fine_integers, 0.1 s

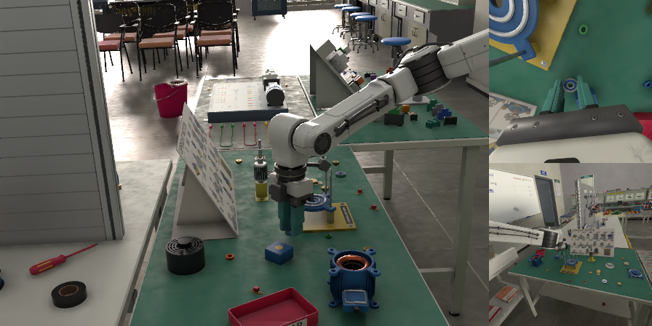R 909 -106 781, 1 0 -100, -61 80 0, 27. Base. Camera 1008 1014 1369, 0 -93 -36, -100 2 -5
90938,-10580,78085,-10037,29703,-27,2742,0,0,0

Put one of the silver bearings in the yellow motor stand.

90325,-11641,83141,-8356,30296,49,0,4,-2,-4
